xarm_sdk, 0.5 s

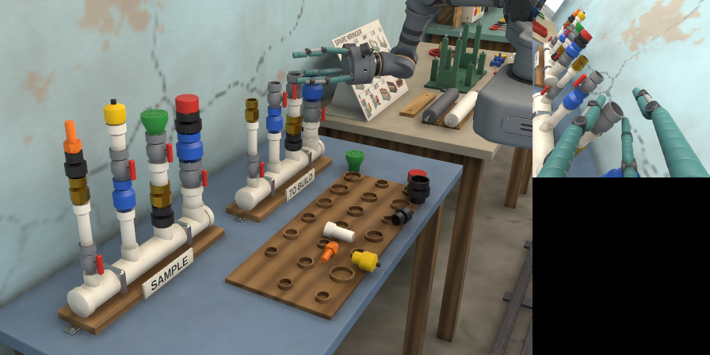R 670 -130 1076, 70 71 0, 1 0 100, 62. Base. Camera -55 1245 1504, 46 -78 -43, -86 -51 0
arm.set_servo_cartesian([669.8, -129.8, 1075.8, 90.1, -0.4, 135.3])
arm.set_gripper_position(412)
base.move(0.0, 0.0, 0.0)

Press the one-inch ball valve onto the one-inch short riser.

arm.set_servo_cartesian([661.4, -138.3, 1076.3, 90.1, -0.2, 135.4])
arm.set_gripper_position(419)
base.move(0.0, 0.1, 0.0)
